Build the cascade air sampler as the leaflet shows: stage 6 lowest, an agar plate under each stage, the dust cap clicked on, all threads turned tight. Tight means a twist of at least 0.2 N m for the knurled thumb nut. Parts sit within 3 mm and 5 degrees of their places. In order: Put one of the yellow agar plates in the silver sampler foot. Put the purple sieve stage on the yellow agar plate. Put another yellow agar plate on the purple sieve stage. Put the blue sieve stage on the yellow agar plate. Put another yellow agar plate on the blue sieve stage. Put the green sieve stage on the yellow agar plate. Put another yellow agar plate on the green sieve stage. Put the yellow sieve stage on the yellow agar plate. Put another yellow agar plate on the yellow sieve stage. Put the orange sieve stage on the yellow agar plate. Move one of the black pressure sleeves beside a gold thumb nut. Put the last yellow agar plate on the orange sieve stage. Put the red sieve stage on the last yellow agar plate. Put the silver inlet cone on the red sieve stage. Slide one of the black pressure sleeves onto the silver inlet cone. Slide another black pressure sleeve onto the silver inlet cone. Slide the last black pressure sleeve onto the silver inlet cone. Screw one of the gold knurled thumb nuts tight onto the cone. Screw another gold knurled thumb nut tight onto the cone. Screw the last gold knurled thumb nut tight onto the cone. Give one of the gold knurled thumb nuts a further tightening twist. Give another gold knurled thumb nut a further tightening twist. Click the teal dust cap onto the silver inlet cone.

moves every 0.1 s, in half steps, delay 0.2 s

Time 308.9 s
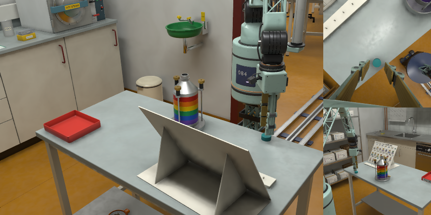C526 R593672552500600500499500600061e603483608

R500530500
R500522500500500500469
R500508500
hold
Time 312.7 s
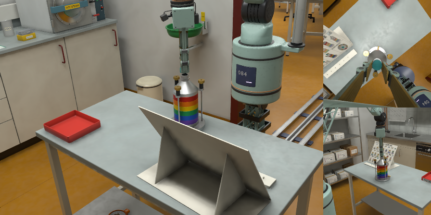C526 R515615588500600500499500600038e569454659

R500522500
R500520500
R500520500
R500516500
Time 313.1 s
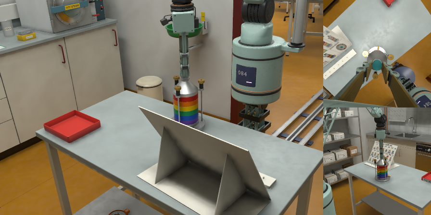C526 R515620588500600500499500600038e568455657

R500514500
hold
R500514500
hold
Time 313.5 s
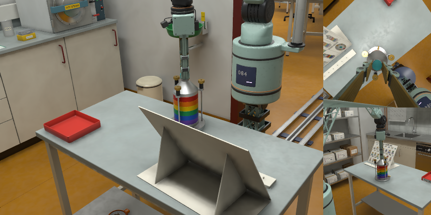C526 R515622588500600500499500600038e567456656

hold
R500508500
R500504500
R500500500
R500496500
hold
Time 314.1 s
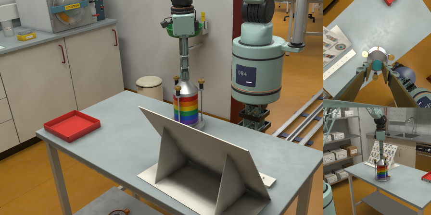C526 R515622588500600500499500600038e567456656

hold
hold
R500498500500500500520
R500500500
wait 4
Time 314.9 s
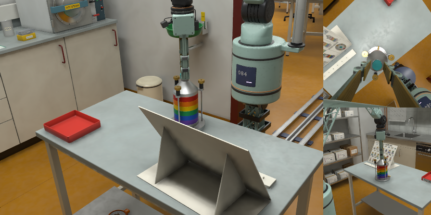C526 R515622588500600500499500600057e567456656

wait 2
R500484500
R501466502
R508438510
R516422520
R531418535
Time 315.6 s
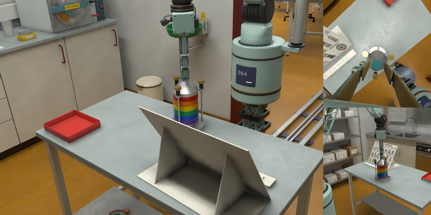C526 R515618588500600500499500600058e568455658

R542428548
R548446552
R545460551
R532476539
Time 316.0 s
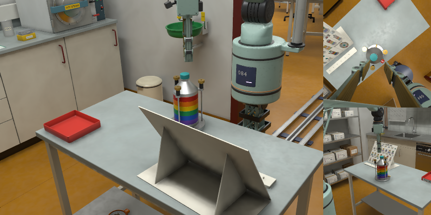C526 R520603595499600499499501600058e578446669

R520486524
R509496512
R503500503
hold
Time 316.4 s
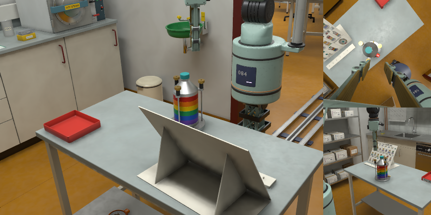C526 R527597603499600499499501600058e585441679

hold
hold
hold
hold
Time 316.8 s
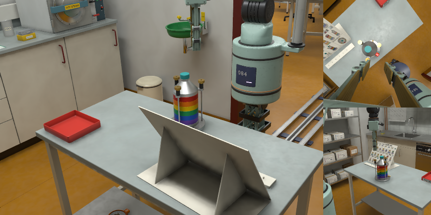C526 R528597603500600500499500600058e585441678

hold
hold
hold
hold
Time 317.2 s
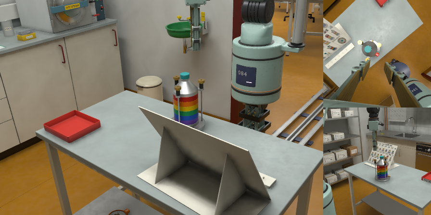C526 R528597603500600500499500600058e585441678

hold
hold
hold
